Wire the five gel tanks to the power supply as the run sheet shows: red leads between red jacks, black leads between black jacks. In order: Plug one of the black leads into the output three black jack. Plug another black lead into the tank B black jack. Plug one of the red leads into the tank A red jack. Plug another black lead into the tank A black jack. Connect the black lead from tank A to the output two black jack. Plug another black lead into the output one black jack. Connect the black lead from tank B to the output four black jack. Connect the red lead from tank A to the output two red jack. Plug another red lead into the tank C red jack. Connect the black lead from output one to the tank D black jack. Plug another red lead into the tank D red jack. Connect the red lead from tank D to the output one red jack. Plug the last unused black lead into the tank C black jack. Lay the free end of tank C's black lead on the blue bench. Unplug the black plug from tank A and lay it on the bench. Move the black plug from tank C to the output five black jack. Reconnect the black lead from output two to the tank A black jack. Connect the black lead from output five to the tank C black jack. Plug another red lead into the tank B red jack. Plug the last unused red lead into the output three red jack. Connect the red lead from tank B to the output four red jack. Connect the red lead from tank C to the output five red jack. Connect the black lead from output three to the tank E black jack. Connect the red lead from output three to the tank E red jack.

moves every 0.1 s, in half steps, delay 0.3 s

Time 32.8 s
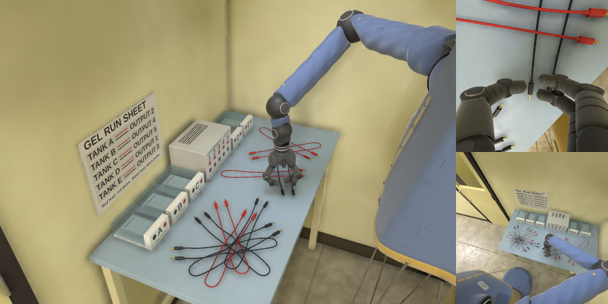C534 R549750555506600500600494506018t500479659i515519660m485519660e615601608

hold
hold
hold
hold
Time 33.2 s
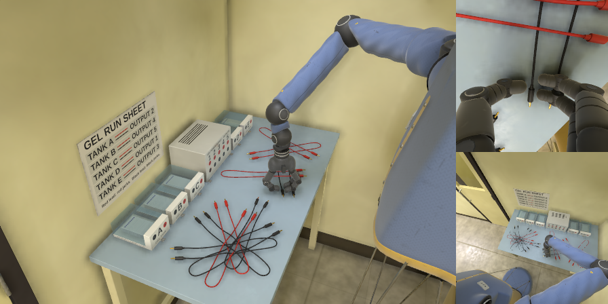C534 R549755555506600500600494506018t500479659i515519660m485519660e614605607

hold
hold
Rt500505500i500495500m500494500
hold
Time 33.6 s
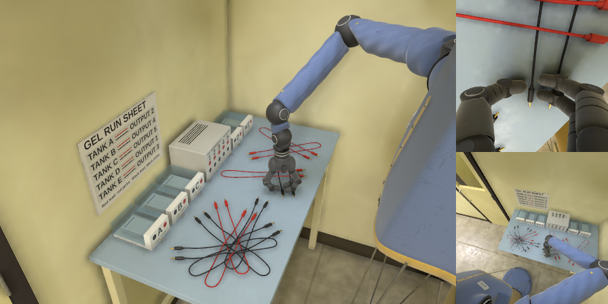C534 R549755555506600500600494506018t500479659i515519660m485519660e614605608

Rt500505500i500494500
Rt500504500i500494500m500494500
Rt500503500i500494500m500495500
Rt500503500i500494500m500495500
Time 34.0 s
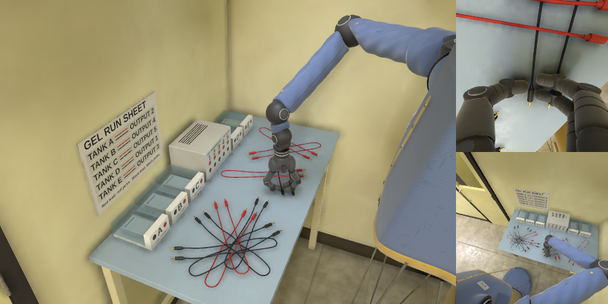C534 R549755555506600500600494506009t500483659i515515661m485515660e614605608

Rt500500499i500499499m500499499
Rt500501498i500499498m500498498
R501496496t500502498
R501482496t500503498i500499499m500497499
